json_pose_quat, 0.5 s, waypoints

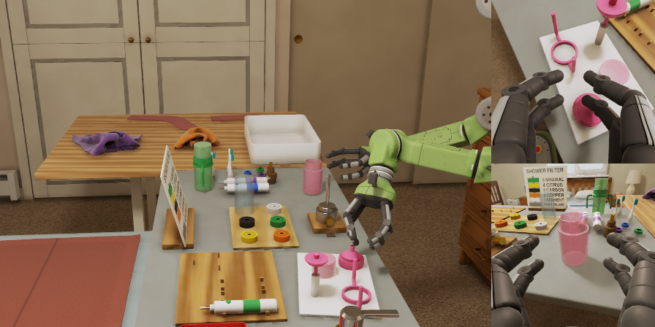R 496 -202 882, 88 45 -15, 45 -89 0, 84, tips 18 -50 147, 18 50 147, -18 50 147, -18 -49 147. L 409 298 890, 19 69 -70, 97 -26 0, 24, tips 18 20 147, 18 -20 147, -18 -20 147, -18 20 147. Base. Camera 438 1514 1517, 19 -92 -35, -98 -20 0
{"right": {"position": [0.496, -0.202, 0.882], "rotation": [0.153, -0.737, -0.173, -0.635], "gripper": 0.084, "thumb": [0.018, -0.050, 0.147], "index": [0.018, 0.050, 0.147], "middle": [-0.018, 0.050, 0.147], "ring": [-0.018, -0.049, 0.147]}, "left": {"position": [0.409, 0.298, 0.890], "rotation": [0.236, -0.731, -0.561, -0.308], "gripper": 0.024, "thumb": [0.018, 0.020, 0.147], "index": [0.018, -0.020, 0.147], "middle": [-0.018, -0.020, 0.147], "ring": [-0.018, 0.020, 0.147]}, "base": [0.000, 0.000, 0.000]}

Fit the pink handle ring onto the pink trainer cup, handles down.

{"right": {"position": [0.535, -0.183, 0.862], "gripper": 0.074, "thumb": [0.018, -0.045, 0.147], "index": [0.018, 0.045, 0.147], "middle": [-0.018, 0.045, 0.147], "ring": [-0.018, -0.044, 0.147]}, "left": {"position": [0.417, 0.327, 0.862], "rotation": [0.235, -0.730, -0.563, -0.308], "gripper": 0.010, "thumb": [0.018, 0.015, 0.145], "index": [0.018, -0.014, 0.145], "middle": [-0.018, -0.014, 0.145], "ring": [-0.018, 0.014, 0.145]}, "base": [-0.001, 0.001, 0.000]}
